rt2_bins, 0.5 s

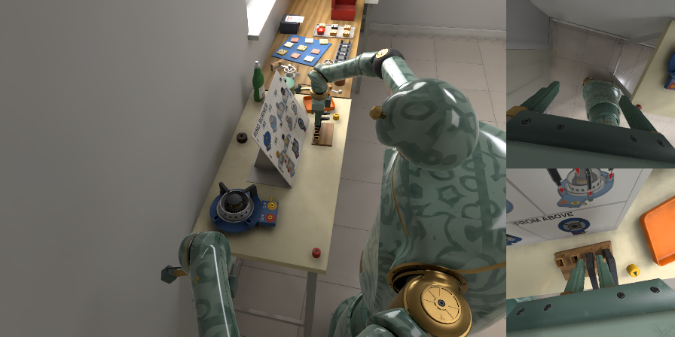R 360 -669 64, -1 0 -100, 7 -100 0, 22. L 448 226 288, 0 0 -100, 0 -100 0, 110. Base. Camera 233 536 1102, 22 -64 -74, -96 -25 -7

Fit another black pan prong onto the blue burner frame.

0 128 128 128 128 128 128 255 128 128 128 128 128 128 0 128 128 128
